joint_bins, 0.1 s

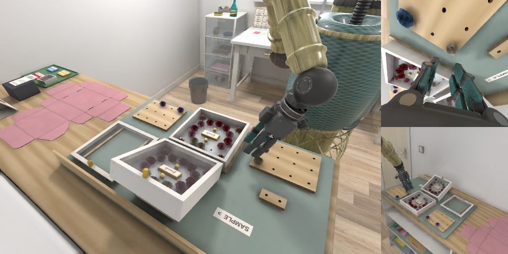R joints 146 7 37 108 -58 -65 128, 694 -57 94, 19 -38 -91, 90 44 0, 36. Torso joints 458. Base. Camera 1130 95 528, -56 -53 -64, -67 74 -4

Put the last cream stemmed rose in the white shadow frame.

126 123 126 124 135 126 137 81 128 128 128 128
